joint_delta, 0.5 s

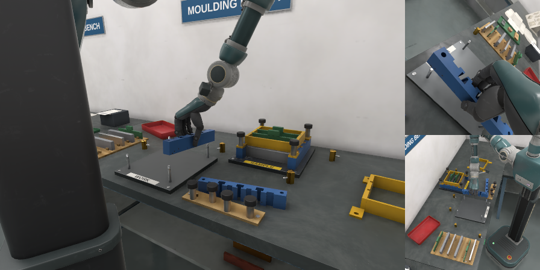R joints 9 111 -79 131 64 11 -12, 206 -319 106, 0 1 -100, 71 70 0, 16, tips 18 26 124, 20 61 125, 4 54 126, -13 54 122, -27 54 109. Torso joints 791. Base. Camera -443 -66 347, 87 -40 -30, -43 -90 -3

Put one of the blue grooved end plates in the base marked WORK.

R630485392507615461336485t501539482i500479491m501481487r501499500l500500500 T501 B500500500
